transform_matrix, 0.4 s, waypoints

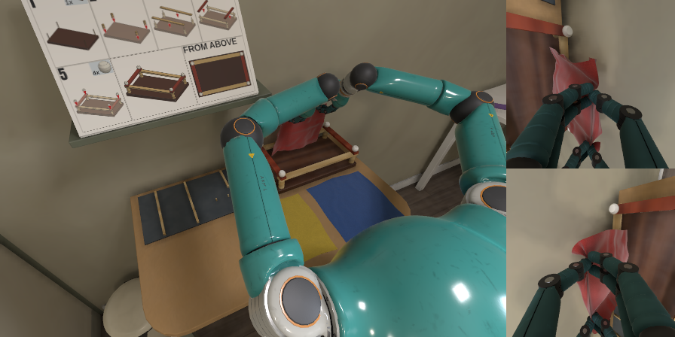R 672 -207 227, 67 2 -74, -74 -5 -67, 0, tips 0 -7 146, 12 4 148, -12 4 148. L 663 -76 228, 69 3 -73, 73 4 69, 0, tips 0 6 146, 12 -4 148, -12 -5 148. Base. Camera -29 322 719, 68 -24 -69, -36 -93 -3
right matrix: 0.049 -0.737 0.675 0.672 -0.999 -0.047 0.022 -0.207 0.016 -0.675 -0.738 0.227; gripper: 0.000; thumb: 0.000 -0.007 0.146; index: 0.012 0.004 0.148; middle: -0.012 0.004 0.148
left matrix: -0.050 0.726 0.686 0.663 0.999 0.040 0.031 -0.076 -0.006 0.687 -0.727 0.228; gripper: 0.000; thumb: 0.000 0.006 0.146; index: 0.012 -0.004 0.148; middle: -0.012 -0.005 0.148
base: 0.000 0.000 0.000

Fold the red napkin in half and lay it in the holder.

right matrix: 0.050 -0.766 0.641 0.661 -0.999 -0.047 0.022 -0.208 0.013 -0.641 -0.767 0.213; thumb: 0.000 0.008 0.139; index: 0.012 -0.009 0.141; middle: -0.012 -0.009 0.141
left matrix: -0.050 0.747 0.663 0.656 0.999 0.039 0.031 -0.076 -0.003 0.664 -0.748 0.214; thumb: 0.000 -0.009 0.139; index: 0.012 0.009 0.141; middle: -0.012 0.008 0.142
